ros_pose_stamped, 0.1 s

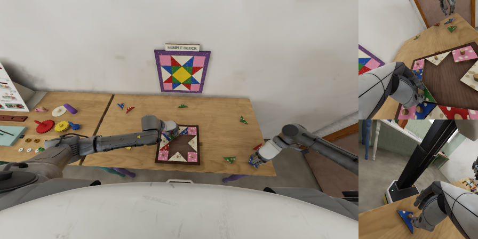R 313 -434 865, 0 0 -100, -56 83 0, 27, tips 15 29 135, 25 72 135, 7 72 135, -11 43 71. L 464 58 845, 0 0 -100, -52 85 0, 4, tips 17 -39 134, 26 -61 136, 7 -57 135, -11 -45 64. Base. Head 2 57. Camera 124 1 1557, 54 2 -84, 4 -100 0
right_pose: {position: {x: 0.3131, y: -0.4337, z: 0.8654}, orientation: {x: -0.294, y: 0.956, z: 0.000, w: 0.001}}
right_gripper: {position: 0.0271}
right_thumb: {thumb_x: 0.0149, thumb_y: 0.0287, thumb_z: 0.1345}
right_index: {index_x: 0.0253, index_y: 0.0719, index_z: 0.1353}
right_middle: {middle_x: 0.0072, middle_y: 0.0722, middle_z: 0.1355}
right_ring: {ring_x: -0.0111, ring_y: 0.0433, ring_z: 0.0711}
left_pose: {position: {x: 0.4636, y: 0.0582, z: 0.8449}, orientation: {x: 0.273, y: -0.962, z: -0.001, w: 0.002}}
left_gripper: {position: 0.0039}
left_thumb: {thumb_x: 0.0166, thumb_y: -0.0386, thumb_z: 0.1339}
left_index: {index_x: 0.0259, index_y: -0.0606, index_z: 0.1356}
left_middle: {middle_x: 0.0072, middle_y: -0.0568, middle_z: 0.1354}
left_ring: {ring_x: -0.0107, ring_y: -0.0446, ring_z: 0.0641}
base: {forward: 0.0000, left: 0.0000, turn_left: 0.000}
head: {pan: 0.036, tilt: 0.996}

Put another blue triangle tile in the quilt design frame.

right_pose: {position: {x: 0.3131, y: -0.4339, z: 0.8653}, orientation: {x: -0.294, y: 0.956, z: 0.000, w: 0.001}}
right_gripper: {position: 0.0276}
right_thumb: {thumb_x: 0.0148, thumb_y: 0.0284, thumb_z: 0.1345}
right_ring: {ring_x: -0.0111, ring_y: 0.0434, ring_z: 0.0707}
left_pose: {position: {x: 0.4635, y: 0.0580, z: 0.8449}, orientation: {x: 0.273, y: -0.962, z: -0.001, w: 0.002}}
left_gripper: {position: 0.0000}
left_thumb: {thumb_x: 0.0155, thumb_y: -0.0434, thumb_z: 0.1327}
left_index: {index_x: 0.0247, index_y: -0.0558, index_z: 0.1337}
left_middle: {middle_x: 0.0067, middle_y: -0.0557, middle_z: 0.1350}
left_ring: {ring_x: -0.0107, ring_y: -0.0451, ring_z: 0.0636}
head: {pan: 0.034, tilt: 0.995}
